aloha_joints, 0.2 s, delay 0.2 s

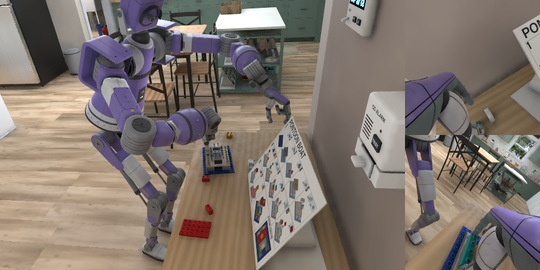R joints 88 42 -88 109 94 -57 -56, 356 -34 62, -1 0 -100, -41 91 0, 39, tips 15 10 124, 15 83 126, 6 45 63, -10 43 55. L joints 108 34 -91 91 48 -63 81, 627 82 169, 3 -19 -98, -99 -16 0, 26, tips 15 -18 124, 15 -75 125, 7 -43 74, -10 -40 66. Torso joints 415. Base. Camera 789 -979 761, -37 77 -52, 92 39 -7
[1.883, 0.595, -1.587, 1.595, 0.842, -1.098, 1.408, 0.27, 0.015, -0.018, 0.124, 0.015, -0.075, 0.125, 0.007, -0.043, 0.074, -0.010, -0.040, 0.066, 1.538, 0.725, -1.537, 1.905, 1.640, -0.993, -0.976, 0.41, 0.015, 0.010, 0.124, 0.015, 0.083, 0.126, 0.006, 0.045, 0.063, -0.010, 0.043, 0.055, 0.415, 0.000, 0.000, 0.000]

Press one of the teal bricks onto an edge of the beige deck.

[1.883, 0.595, -1.587, 1.595, 0.842, -1.098, 1.408, 0.27, 0.015, -0.018, 0.124, 0.015, -0.076, 0.125, 0.007, -0.043, 0.074, -0.010, -0.040, 0.065, 1.527, 0.719, -1.539, 1.891, 1.634, -0.987, -0.986, 0.25, 0.016, 0.027, 0.123, 0.016, 0.067, 0.124, 0.006, 0.045, 0.063, -0.010, 0.042, 0.056, 0.415, 0.000, 0.000, 0.000]
